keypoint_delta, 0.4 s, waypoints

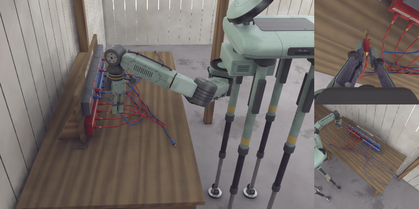R -164 735 1067, -4 100 -3, -43 0 90, 12. Base. Camera 938, 1 56 83, 100 -1 0

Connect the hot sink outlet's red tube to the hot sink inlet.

R456509566485499514510499497 B500500500
